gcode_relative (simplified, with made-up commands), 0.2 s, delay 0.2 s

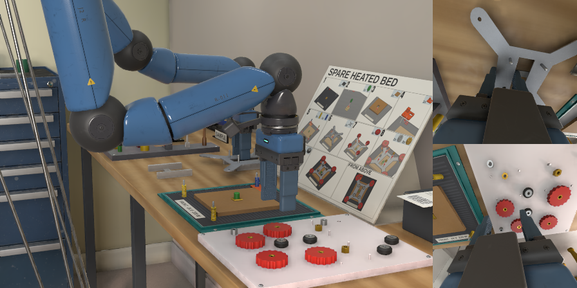R 438 -271 66, 0 0 -100, 0 -100 0, 64. L 626 305 15, 0 1 -100, -1 -100 -1, 38. Base. Camera -97 -1289 405, 37 91 -20, 93 -38 0

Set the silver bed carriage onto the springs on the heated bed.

T2 G91 G1 X0.3 Y0.0 Z14.1 A0.0 B0.0 C0.0 S0.0
